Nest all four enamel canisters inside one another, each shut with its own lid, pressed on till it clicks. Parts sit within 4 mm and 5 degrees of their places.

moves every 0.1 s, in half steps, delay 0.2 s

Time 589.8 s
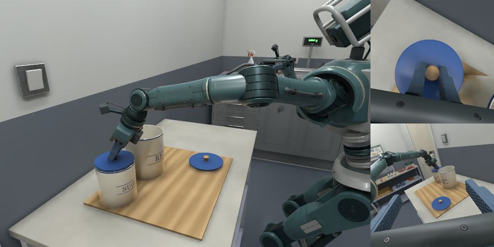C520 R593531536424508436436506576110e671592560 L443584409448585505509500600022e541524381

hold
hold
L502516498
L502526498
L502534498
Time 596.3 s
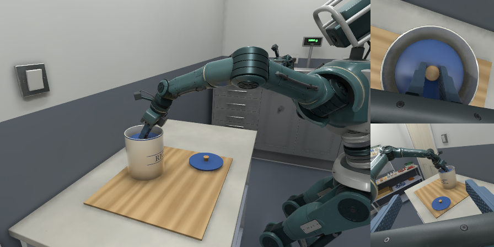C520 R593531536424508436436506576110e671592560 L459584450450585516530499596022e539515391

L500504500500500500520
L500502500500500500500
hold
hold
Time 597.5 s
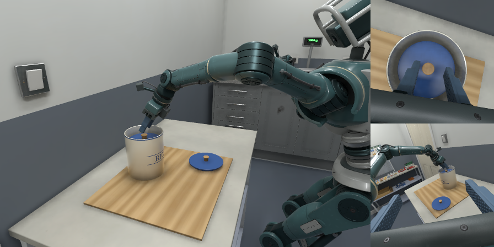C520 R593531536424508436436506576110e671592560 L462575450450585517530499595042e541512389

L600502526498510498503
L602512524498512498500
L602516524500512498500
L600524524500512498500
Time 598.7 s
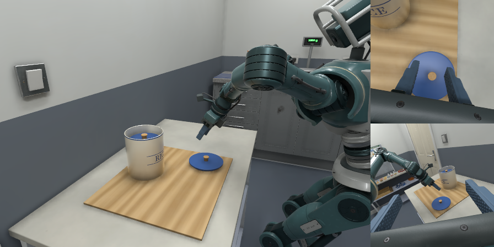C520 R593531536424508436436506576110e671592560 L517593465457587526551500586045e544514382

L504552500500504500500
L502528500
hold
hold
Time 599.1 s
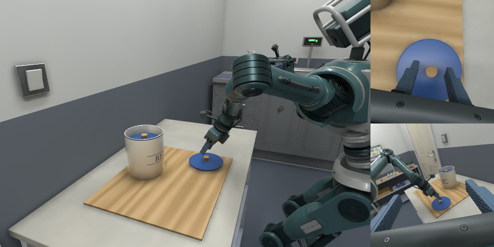C520 R593531536424508436436506576110e671592560 L520608465459587527555500584045e539519388

hold
L498518504
L496534506
L498538506
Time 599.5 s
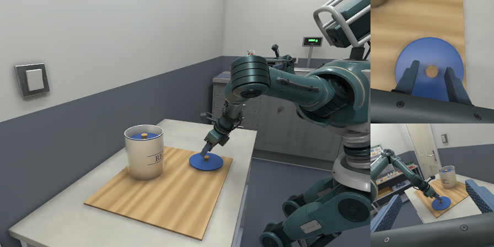C520 R593531536424508436436506576110e671592560 L520610466459587528555500583045e539520388

L500528502
L500516500
hold
L500500500498500500500
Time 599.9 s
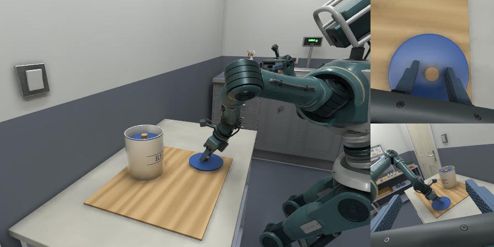C520 R593531536424508436436506576110e671592560 L520617467459587527555500583045e536522393

hold
hold
hold
hold
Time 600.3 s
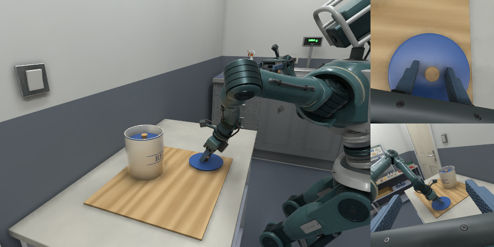C520 R593531536424508436436506576110e671592560 L520617467459587527555501583045e536522394

hold
L498500498
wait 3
L500502500500500500460
L500502500500500500460
L500500500500500500460
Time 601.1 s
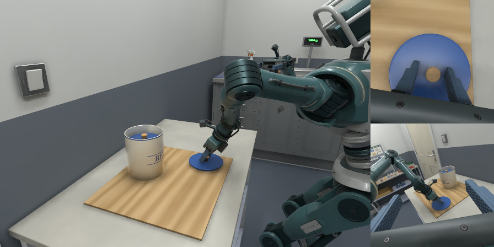C520 R593531536424508436436506576110e671592560 L519617466459587527555501583045e536522393

L500500500500500500467
L500500500
hold
L500488500
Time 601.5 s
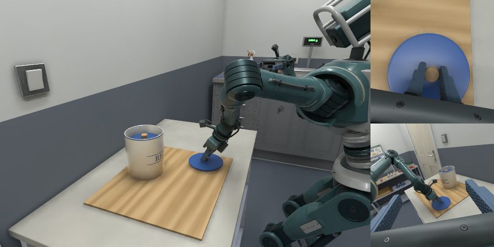C520 R593531536424508436436506576110e671592560 L519617466459587527555501583023e536522393

L500466500
L498438500500498500500
L496412500500496500500
L490396498e532460460
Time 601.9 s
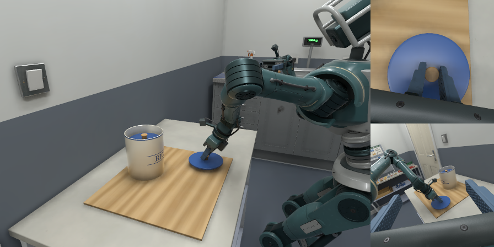C520 R593531536424508436436506576110e671592560 L519614466459587527555501583022e537521392

L482392496500496500500e534462462
L472396494500496500500
L460398492500496500500
L446406488500496500500
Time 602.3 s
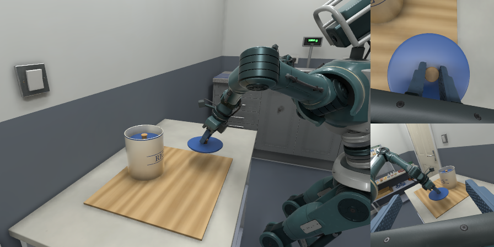C520 R593531536424508435436506576110e671592560 L517594466458587526553500585022e543514384

L432416484500494500500
L416436480500494500500
L404454478500494500500
L396472476
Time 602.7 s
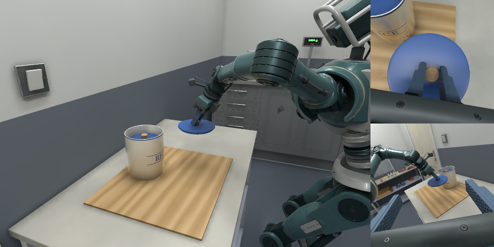C520 R593531536424508435436506576110e671592560 L506574463457587524550500587022e548510378

L394484474500496502500
L392494472500494502500
L394500474
L412512478500496502500
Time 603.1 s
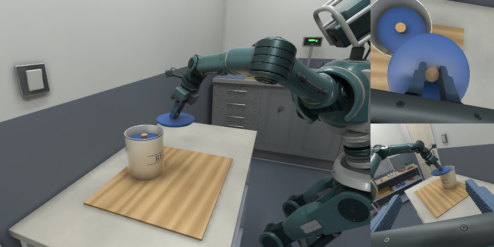C520 R593531536424508436436506576110e671592560 L485567457457587523547500588022e547510380

L438522484
L468522492
L488510498
L498502500
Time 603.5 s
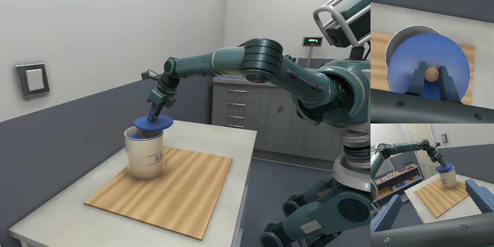C520 R593531536424508436436506576110e671592560 L467569452456587522544500590022e543510387

hold
hold
hold
hold
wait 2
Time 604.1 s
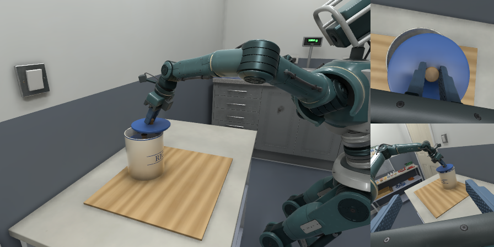C520 R593531536424508436436506576110e671592560 L466570452456587522544500590022e542511387

L486502496
L470506492500500498500
L466514492
L472518492
L486518496
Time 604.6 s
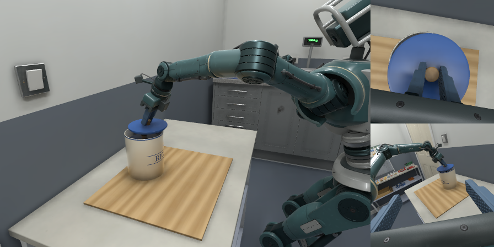C520 R593531536424508436436506576110e671592560 L462571451456587522544500590022e541511389

L496518498
L500516500
L500514500
hold
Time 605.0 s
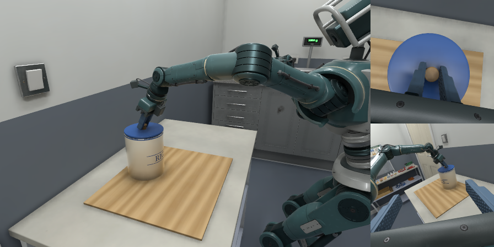C520 R593531536424508436436506576110e671592560 L459575450456587522544500590022e540513391

hold
hold
L502516498
L502526498
L502536498
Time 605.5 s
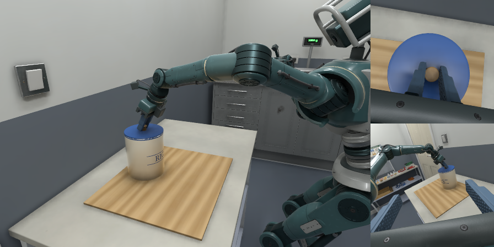C520 R593531536424508436436506576110e671592560 L459576450456587521544501590022e540513391

L502544498
L502550498
L502554496
hold
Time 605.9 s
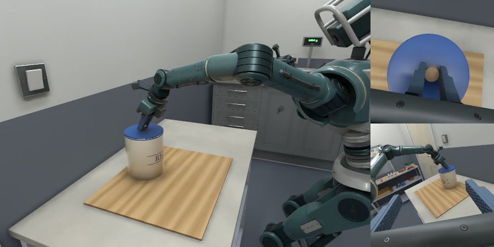C520 R594531536424507435436506576110e671592560 L459576450454586523544500590022e540513391

hold
L502526498e496510502
L502504498e498504500
L502496500e500498502
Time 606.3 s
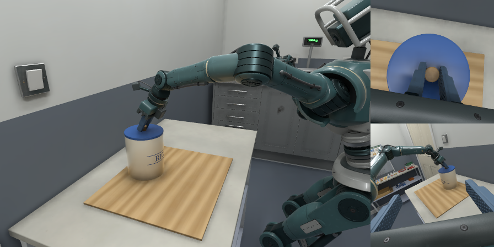C520 R594531536424507436436506576110e671592560 L459576450453585522544501590022e540513391

L502494500e498498504
L500492500
hold
hold
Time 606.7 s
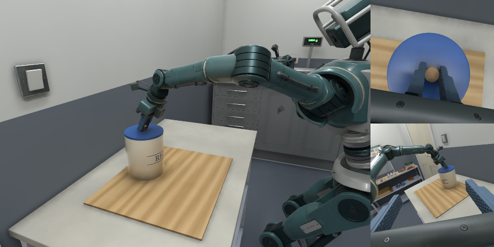C520 R593531536424508436436506576110e671592560 L459576450456587521544500590022e540514391

hold
L502496502
L502498502500498500524
L502500500
hold
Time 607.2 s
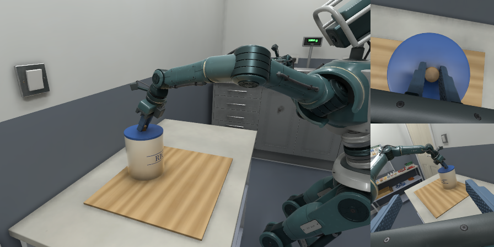C520 R593531536424508436436506576110e671592560 L459576450456587521544500590022e540514391

hold
hold
hold
hold
hold
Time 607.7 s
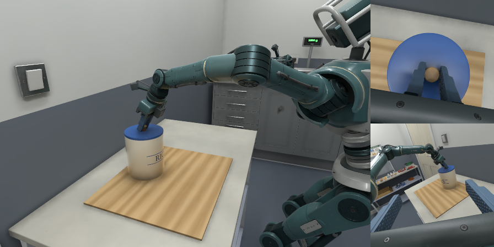C520 R593531536424508436436506576110e671592560 L459576450456587521544500590028e539513391

L500498500
L502480500
L508456500500502500508
L526436496
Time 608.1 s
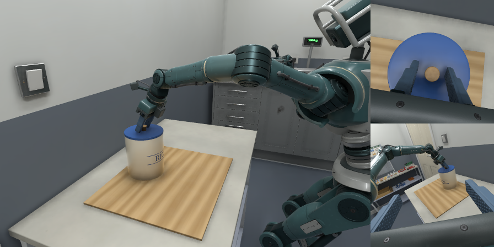C520 R593531536424508436436506576110e671592560 L459576450456587521544500590046e540514391

L548428490500500500516
L572436484
L588454482500500500507e534516432
L596468482
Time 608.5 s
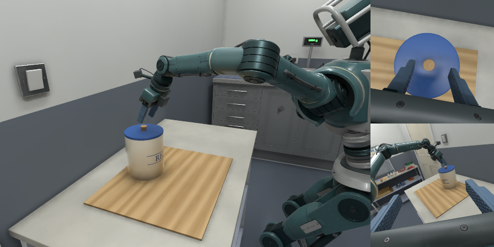C520 R593531536424508435436506576110e671592560 L464564449456587522544500590063e543510386

L594478482
L578486484
L554492488498502500500
L528498494
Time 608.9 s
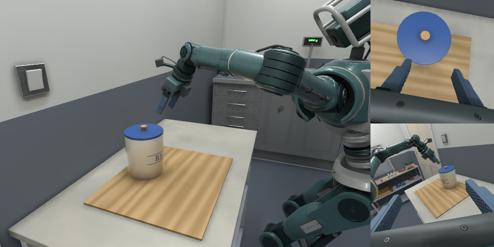C520 R593531536424508435436506576110e671592560 L483556445456587522544500590070e550516372

hold
hold
hold
hold
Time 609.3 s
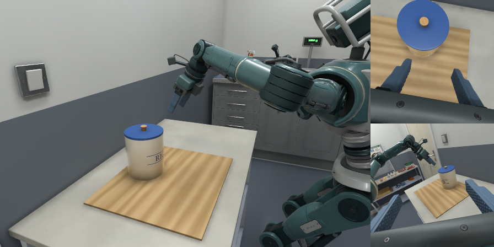C520 R593531536424508435436506576110e671592560 L491555444456587522544500590070e552522368

hold
hold
hold
hold
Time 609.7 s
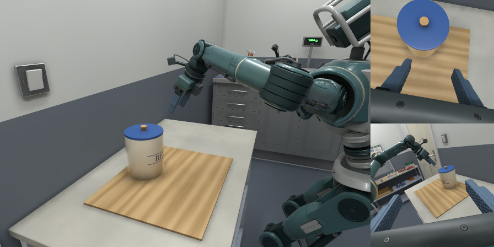C520 R593531536424508436436506576110e671592560 L491555444456587521544500590070e552521368

hold
hold
hold
hold
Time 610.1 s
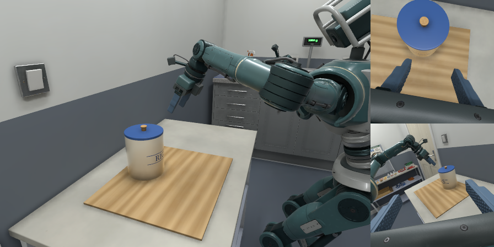C520 R593531536424508436436506576110e671592560 L491555444456587521544500590070e552521368

done
